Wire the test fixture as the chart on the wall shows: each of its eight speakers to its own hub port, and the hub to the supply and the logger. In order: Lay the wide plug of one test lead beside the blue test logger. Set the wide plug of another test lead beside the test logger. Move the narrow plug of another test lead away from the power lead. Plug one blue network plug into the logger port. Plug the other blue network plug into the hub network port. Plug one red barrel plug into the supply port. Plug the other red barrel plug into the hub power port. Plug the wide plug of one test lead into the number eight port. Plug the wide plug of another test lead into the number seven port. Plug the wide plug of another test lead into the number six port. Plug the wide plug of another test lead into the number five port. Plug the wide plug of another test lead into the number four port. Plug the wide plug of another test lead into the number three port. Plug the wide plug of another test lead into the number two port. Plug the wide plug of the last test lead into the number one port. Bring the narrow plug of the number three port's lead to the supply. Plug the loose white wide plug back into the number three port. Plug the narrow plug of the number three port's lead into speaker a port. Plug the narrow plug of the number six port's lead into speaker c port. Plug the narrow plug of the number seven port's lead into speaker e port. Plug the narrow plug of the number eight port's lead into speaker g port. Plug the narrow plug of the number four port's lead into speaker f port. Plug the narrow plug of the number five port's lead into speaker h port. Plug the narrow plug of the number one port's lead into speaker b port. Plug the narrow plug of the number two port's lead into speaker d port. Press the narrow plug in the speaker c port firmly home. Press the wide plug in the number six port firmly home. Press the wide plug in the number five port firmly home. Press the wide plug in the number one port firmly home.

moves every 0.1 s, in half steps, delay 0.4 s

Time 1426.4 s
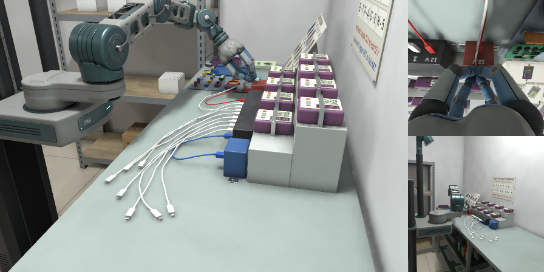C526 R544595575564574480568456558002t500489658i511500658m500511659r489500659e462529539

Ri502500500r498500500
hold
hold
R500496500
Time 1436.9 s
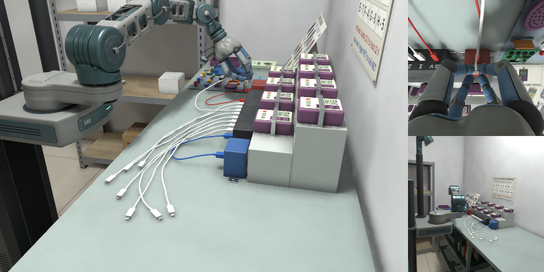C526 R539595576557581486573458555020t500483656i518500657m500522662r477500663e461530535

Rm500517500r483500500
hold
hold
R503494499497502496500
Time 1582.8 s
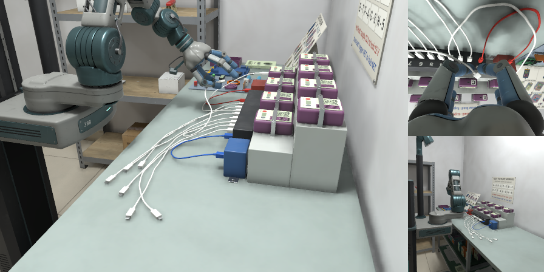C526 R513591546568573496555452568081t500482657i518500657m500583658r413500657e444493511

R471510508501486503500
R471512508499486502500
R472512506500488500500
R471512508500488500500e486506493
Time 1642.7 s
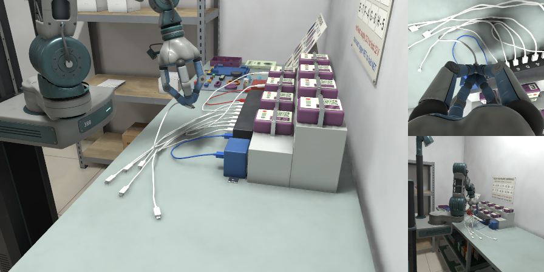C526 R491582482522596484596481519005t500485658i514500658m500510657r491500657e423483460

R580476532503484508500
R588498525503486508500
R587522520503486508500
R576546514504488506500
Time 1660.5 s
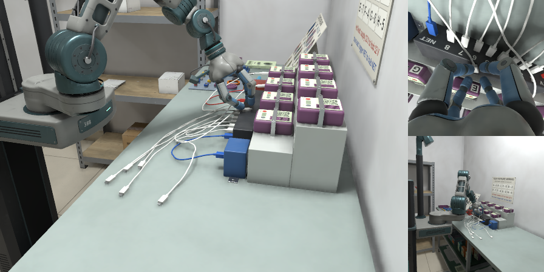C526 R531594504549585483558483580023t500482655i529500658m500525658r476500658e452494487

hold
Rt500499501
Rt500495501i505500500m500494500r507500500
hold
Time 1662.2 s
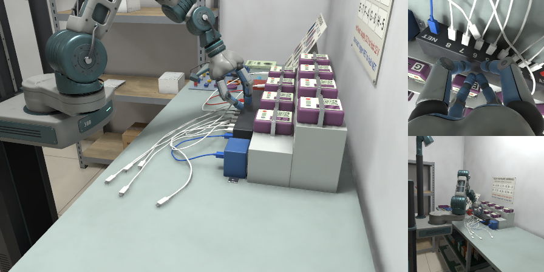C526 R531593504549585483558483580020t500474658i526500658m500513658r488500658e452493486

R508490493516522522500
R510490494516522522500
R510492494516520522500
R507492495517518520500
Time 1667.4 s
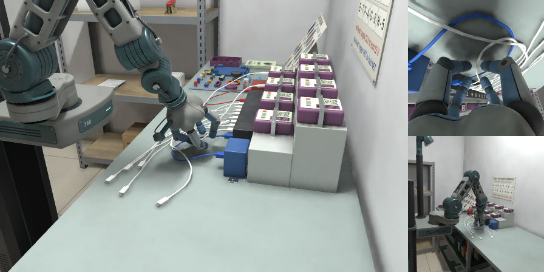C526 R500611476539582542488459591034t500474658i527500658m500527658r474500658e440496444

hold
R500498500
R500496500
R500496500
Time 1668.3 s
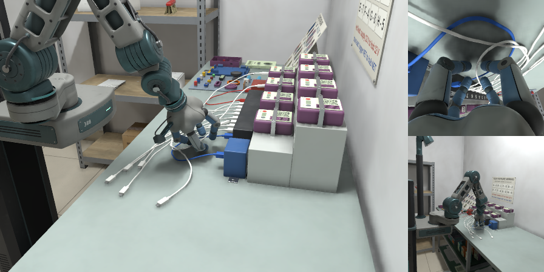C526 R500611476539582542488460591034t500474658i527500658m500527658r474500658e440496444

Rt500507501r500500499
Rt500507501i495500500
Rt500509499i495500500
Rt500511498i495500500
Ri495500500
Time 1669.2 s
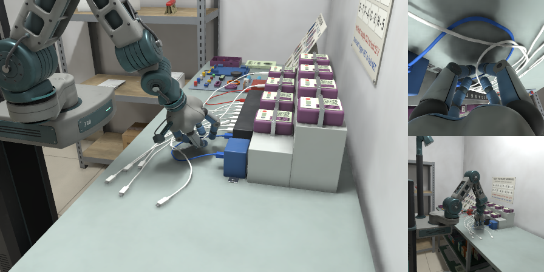C526 R500611476539582542488460591017t500491657i518500659m500527658r474500657e440496444

hold
Ri494500498
hold
R502496501
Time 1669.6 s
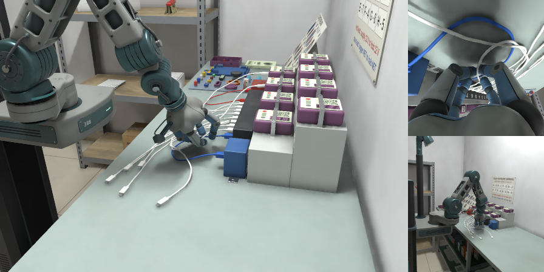C526 R500611476539582542488460591016t500492657i514500658m500527658r474500657e440496444

R501490503
R502484505499500502500
R501478507
R502474510497500501500
R502472510496500503500
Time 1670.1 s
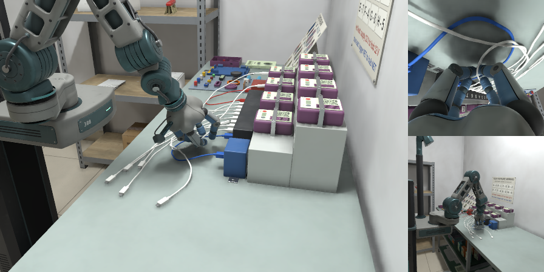C526 R500611476539582542488459591016t500492657i513500659m500527658r474500657e440496444

R503470513496500503500
R503468513496502503500
R501464512495504504500
R500458513495506506500
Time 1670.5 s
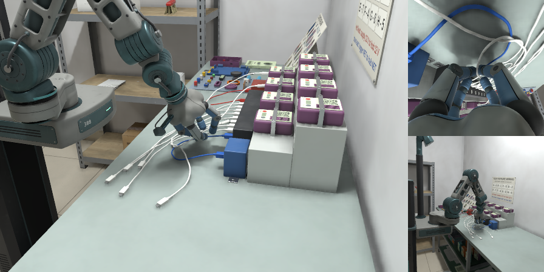C526 R500606477538583541488460591016t500491657i513500659m500527658r474500657e437493445

R498456513492506507500
R495454513492508507500
R495452511493516510500
R493450505493520510500
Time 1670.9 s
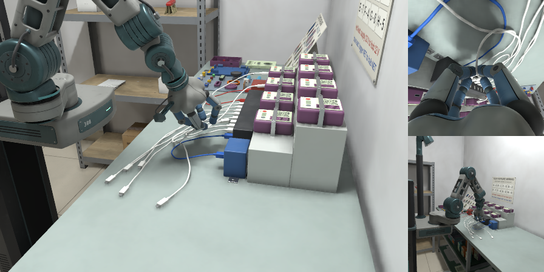C526 R500598480537585537491463593016t500491657i513500659m500527658r474500657e430488449

R490450502493522510500
R489454499493524510500
R492466498494520508500
R496480500495512504500
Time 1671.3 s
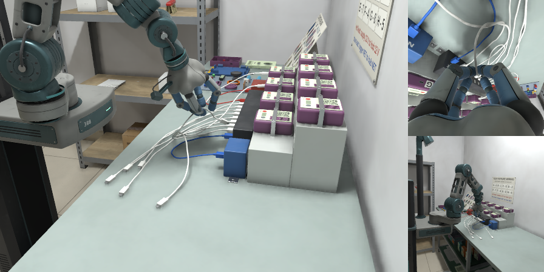C526 R499590482534589531500467595016t500491657i513500659m500527658r474500657e423485451

R498490499498506504500
hold
hold
hold
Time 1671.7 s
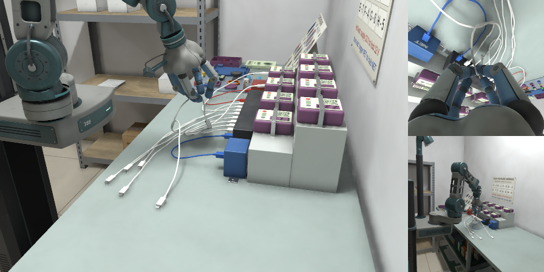C526 R497580481533592520518473595016t500491657i513500659m500527658r474500657e415483452

hold
R497494496500506500500
R493486492500514500500
R485478486500526500500
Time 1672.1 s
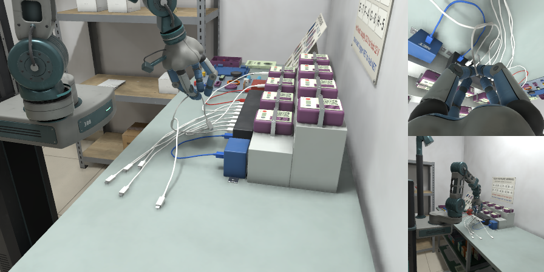C526 R497579481532593519520474594016t500491657i513500659m500527658r474500657e415483452

R481474479500536500500
R480480474500542500500
R481490472500544500500
R480498469499546502500
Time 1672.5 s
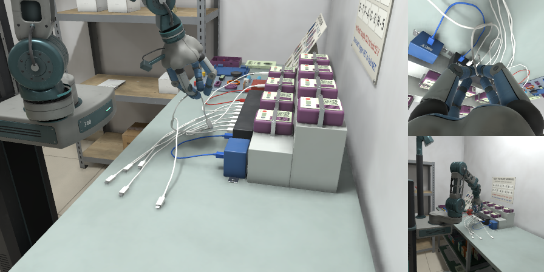C526 R496577480533593517527474593016t500491657i513500659m500527658r474500657e412483452

R480498469499546502500
R480498469498546499500
R481500470498546499500
R481500470500546500500
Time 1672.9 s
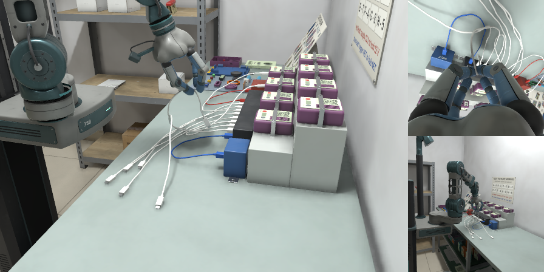C526 R492573474537593506554473580016t500491657i513500659m500527658r474500657e405483449

R481500470500546500500
R480500469499546502500
R481500470499544502500
R481500470499544502500
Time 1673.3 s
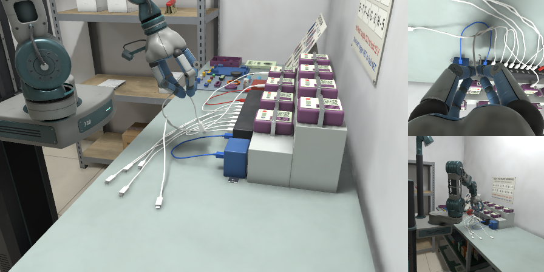C526 R487573467537593493578473557016t500491657i513500659m500527658r474500657e403483447

R480498469500546500500
R481500470500546500500
R482500469499546502500
R485502468499546502500
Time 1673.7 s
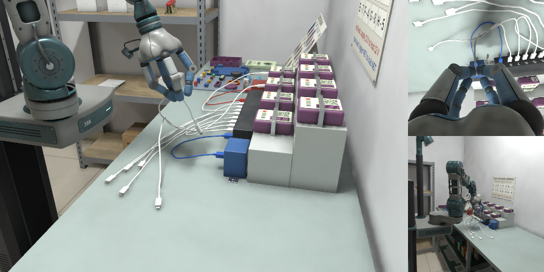C526 R483573460532593481592474528016t500491657i513500659m500527658r474500657e403483447

R486504470498546499500
R486504470498546499500
R487504469499546502500
R487504469500546500500
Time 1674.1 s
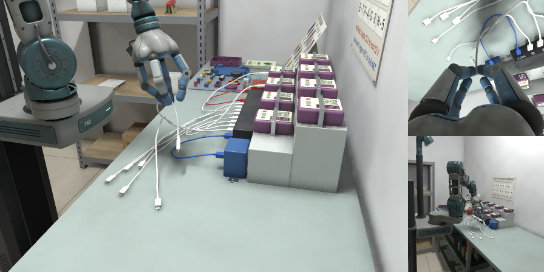C526 R479573453524593472596474495016t500491657i513500659m500527658r474500657e405483448

R487504469500544500500
R487504469500544500500
R487504469499546502500
R487506469497544501500
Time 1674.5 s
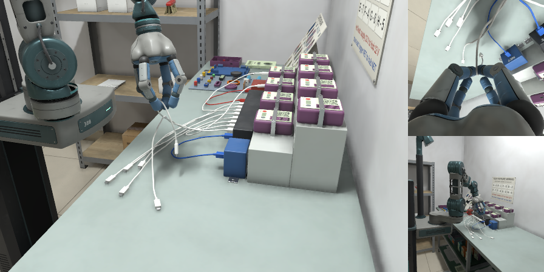C526 R476574447514593466591474467016t500491657i513500659m500527658r474500657e408483450

R488508471498540499500
R490516475500532500500
R494524481500522500500
R497532492500512500500
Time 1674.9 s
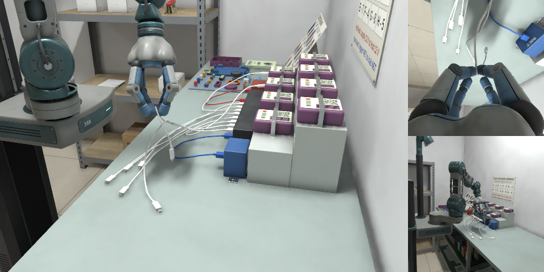C526 R472575440500593463572474435016t500491657i513500659m500527658r474500657e413483453

R498538499
R502540505
R503538513e519508503
R504536518
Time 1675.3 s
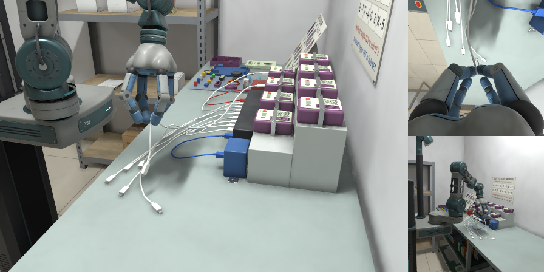C526 R470579435492593463556474422016t500491657i513500659m500527658r474500657e417483454

R502534519
R507534522
R506534523
R504532522
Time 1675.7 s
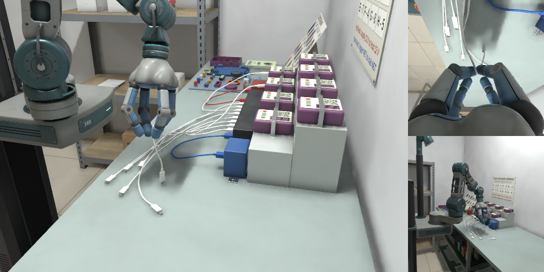C526 R471587436492593463556474421016t500491657i513500659m500527658r474500657e421484454

R506532523
R506532523
R506532523
R504530522
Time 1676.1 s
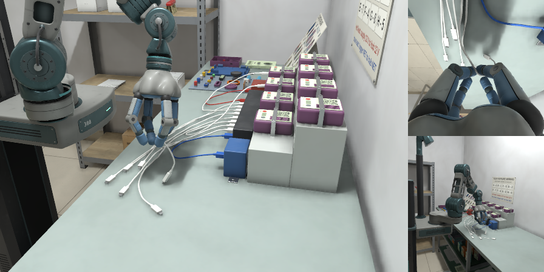C526 R472595441492593463556474421016t500491657i513500659m500527658r474500657e428486458

R503528520
R504526518
R504526518
R505524516
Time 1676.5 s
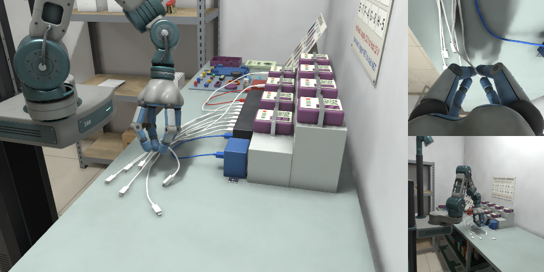C526 R473601446492593463556474421016t500491657i513500659m500527658r474500657e433487460

R503522515
R502518510
R503512508
hold
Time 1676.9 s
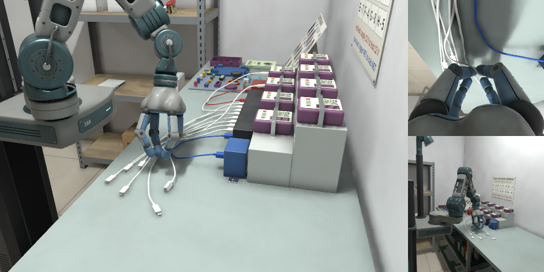C526 R474607450492593463556474421016t500491657i513500659m500527658r474500657e438489464

hold
hold
hold
Rt500493499i505500500
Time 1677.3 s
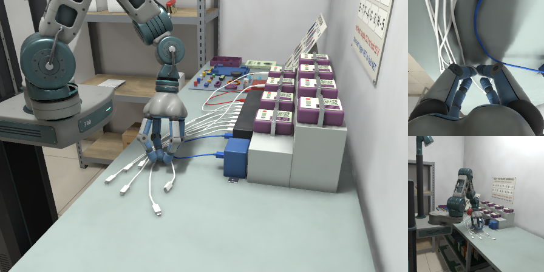C526 R474611452492593463556474421016t500491657i513500659m500527658r474500657e442491466

hold
Rt500492499i505500500
Rt500491502i505500500
Rt500493502i505500500
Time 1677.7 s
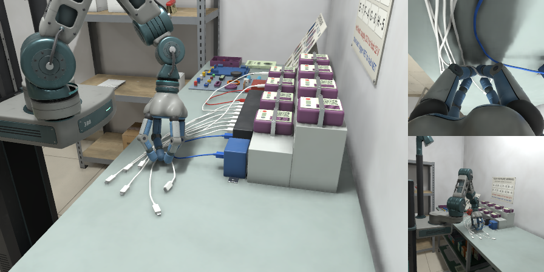C526 R475611452492593463556474421016t500491657i513500659m500527658r474500657e442491466

Ri505500499
Ri502500499
hold
hold
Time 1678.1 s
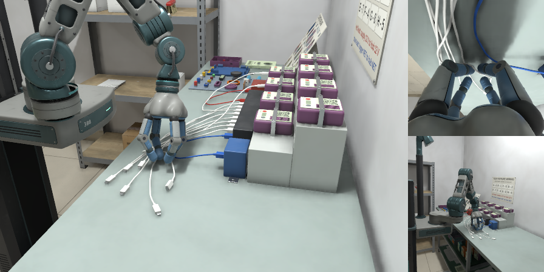C526 R475611452492593463556474421027t500481657i520500659m500527658r474500657e442491466

R500494500m500496500r504500501
R500486500t500499500
R500476500r503500500
R501468498500502500500
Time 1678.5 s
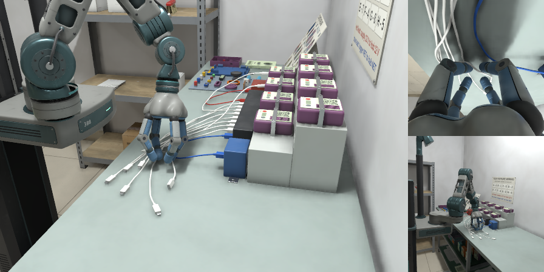C526 R475611452492593463556474421029t500478658i522500658m500527658r474500657e442491466

R502468487500504500500
R505474473498506499500
R509484455497510501500
R513490444496512503500
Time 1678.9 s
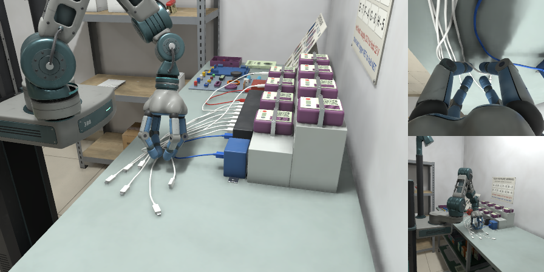C526 R475607452492593463556474421026t500478658i522500658m500523658r478500658e438489465

R513496435495514502500
R512498432496516500500
R511498434496516500500
R512498441496514500500
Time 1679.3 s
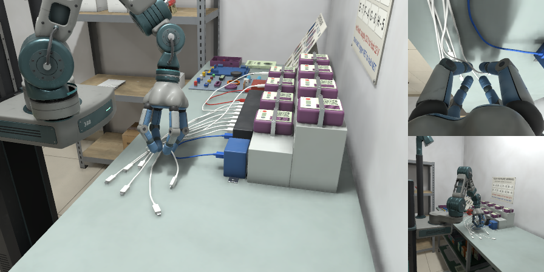C526 R476602447491593463552473419026t500478658i522500658m500523658r478500657e437488462

R509500455497510501500
R506500471497506501500
R503498486
hold
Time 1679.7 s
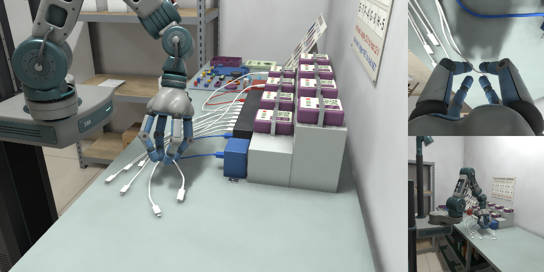C526 R478602431485591462542471414026t500478658i522500658m500523658r478500657e441490456

hold
hold
hold
R499502502501500498500t500489500i511500500m500511500r488500500
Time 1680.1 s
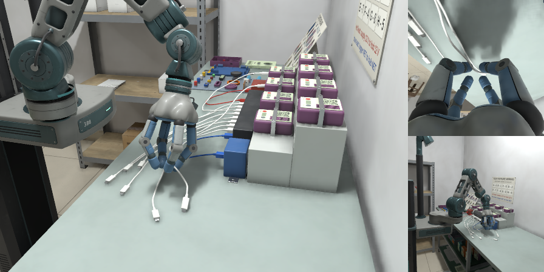C526 R480601426483591462539470413026t500478658i522500658m500523658r478500657e443491455

R496504503503500499500t500486500i514500500m500513500r486500500
R495504506505500498500
R493506510506500496500
R492508512509500496500
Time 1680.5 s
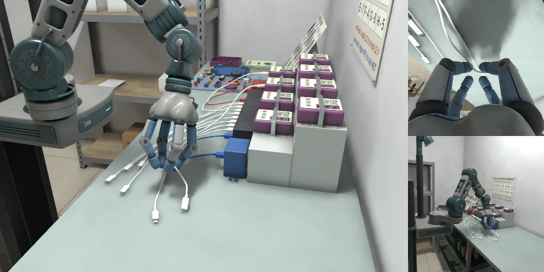C526 R480601426483591461539470413026t500478658i522500658m500523658r478500657e443491455

R491510513509500496500
R489508512509500496500
R489508512509500496500
R488506514511500497500
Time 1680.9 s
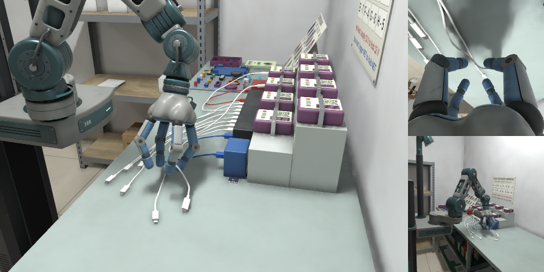C526 R478603427485592465538473412052t500464658i536500658m500535658r464500657e440490454

R490504515511500497500
R489500512509500496500
R490500511506500496500
R494500508505500498500
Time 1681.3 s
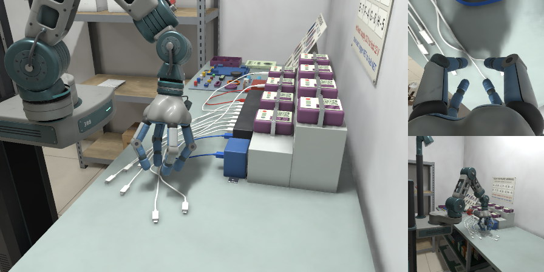C526 R476605430488595471537477410053t500464658i536500658m500536658r464500657e437489453

R495500504
R496500503503500499500
hold
hold
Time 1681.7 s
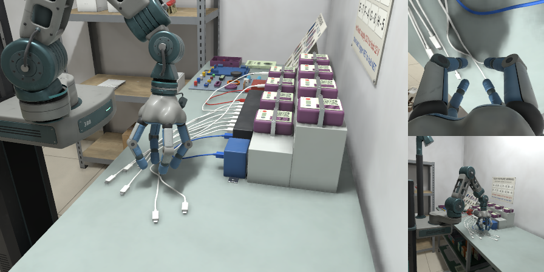C526 R474605433490597476537482409053t500464658i536500658m500536658r464500657e433488451

hold
R505484496t500512500i487500500m500487500r512500500
R507466490499496502500
R512440481497494501500i491500499m500495499r509500500
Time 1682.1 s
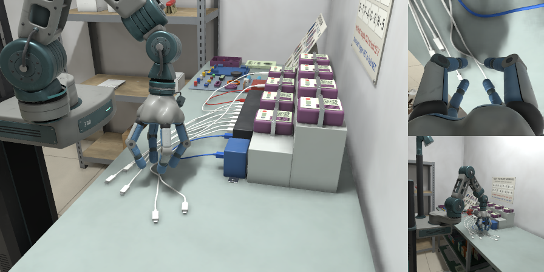C526 R474605434491597478537483409053t500464658i536500658m500536658r464500657e433488451

R515420474495492502500t500509496i486500494m500486494r513500495
R519410467495488502500t500503500i497500500m500497500r503500500
R523414460494486504500t500507497i489500495m500488495r510500495
R528436445492484503500t500512494i482500490m500481490r518500490
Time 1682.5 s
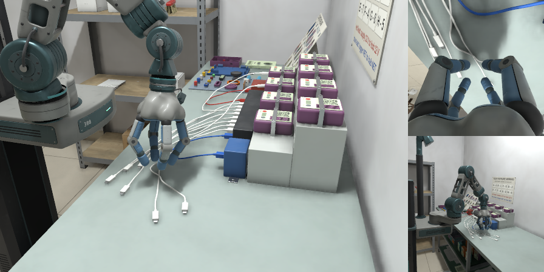C526 R475600432490597477539483409032t500474658i526500658m500525658r474500658e429486451

R536460431491480504500t500498501i504500502m500504502r497500502
R542486423488476505500t500493504
R545508424487474503500
R539536446487476500500e540522487
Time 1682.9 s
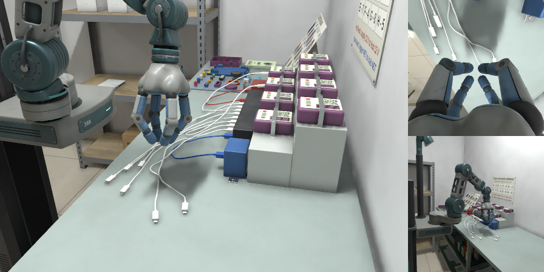C526 R479582424492596473547480414015t500482655i516500654m500516654r483500654e424485450

R530562468488478501500
R515582488491480500500
R506590496491484500500
R499574502494488499500
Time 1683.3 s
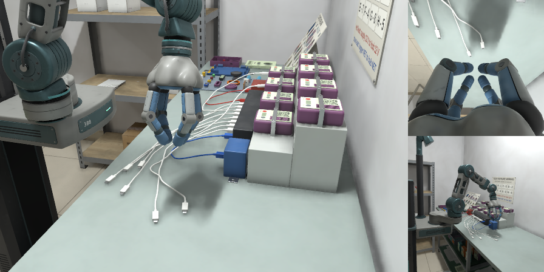C526 R487579411494594466560476423023t500478657i521500657m500521657r479500657e430486448

R498550504496492498500
R499526502
hold
hold
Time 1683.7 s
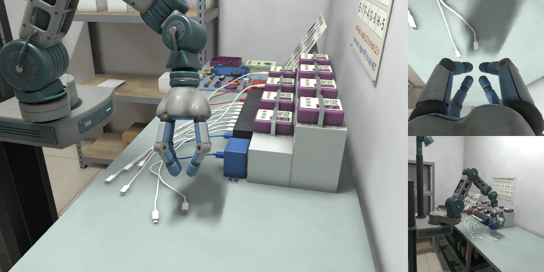C526 R491595406498591459570472434025t500478657i522500657m500522658r478500657e439491447

hold
R499506502499498502500
R499514502499498506500
R500524504500498509500
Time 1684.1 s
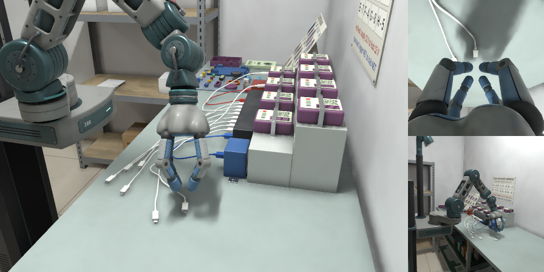C526 R491602406501591458572470437025t500478657i522500657m500522658r478500657e442493447

R500534504501500512500
R500536504500500509500
R501532503499500506500
R500524500
R500518500
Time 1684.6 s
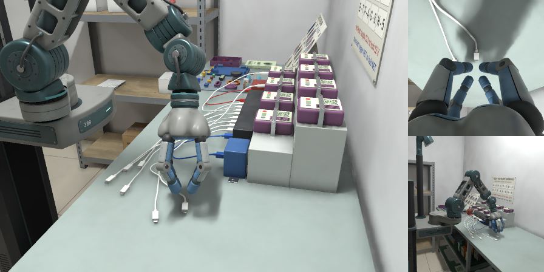C526 R491605407498591458573473438025t500478657i522500657m500522658r478500657e445495447

R500510500
R499506502
hold
R500500500
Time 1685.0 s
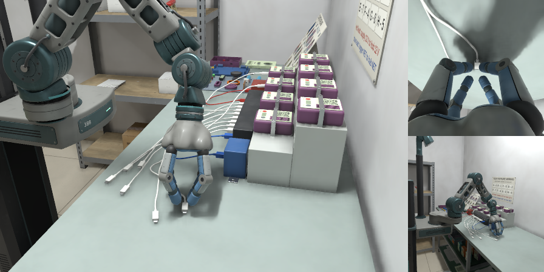C526 R491611407493590457575477438025t500478657i522500657m500522658r478500657e451499447

hold
hold
hold
Rt500505500i495500500m500495500r505500500
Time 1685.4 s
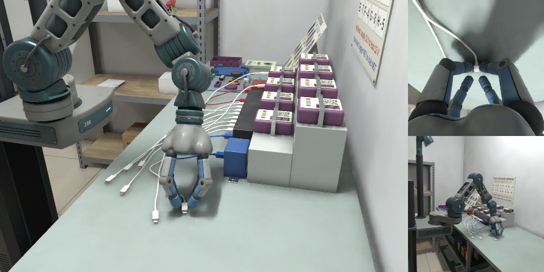C526 R491613407493590457575477438025t500478657i522500657m500522658r478500657e452500447

hold
Rt500505500i495500500m500495500r505500500
Rt500505500i495500500m500495500r505500500
Rt500505500i495500500m500495500r505500500
Rt500505500i495500500m500495500r505500500
